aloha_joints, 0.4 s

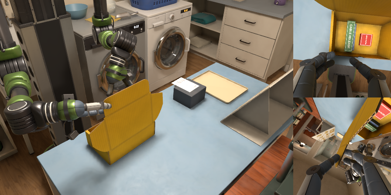R joints 12 6 94 91 -70 146, 555 -88 253, 2 93 -37, -79 -21 -58, 8, tips 0 -14 146, 12 13 147, -12 10 147. L joints -16 -11 122 34 -86 110, 422 70 134, 21 1 -98, 5 -100 0, 36, tips 0 27 145, 12 -26 146, -12 -26 147. Torso joints 697. Base. Camera 1108 -375 737, -62 52 -59, 65 76 -1
[-0.279, -0.184, 2.127, 0.587, -1.507, 1.919, 0.28, 0.000, 0.027, 0.145, 0.012, -0.026, 0.146, -0.012, -0.026, 0.147, 0.211, 0.108, 1.647, 1.594, -1.217, 2.550, 0.06, 0.000, -0.014, 0.146, 0.012, 0.013, 0.147, -0.012, 0.010, 0.147, 0.697, 0.000, 0.000, 0.000]

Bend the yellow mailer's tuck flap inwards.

[-0.278, -0.182, 2.124, 0.588, -1.508, 1.918, 0.28, 0.000, 0.027, 0.145, 0.012, -0.026, 0.146, -0.012, -0.026, 0.147, 0.237, 0.023, 1.629, 1.838, -1.377, 1.956, 0.00, 0.000, -0.004, 0.142, 0.012, 0.006, 0.145, -0.012, 0.003, 0.144, 0.697, 0.000, 0.000, 0.000]
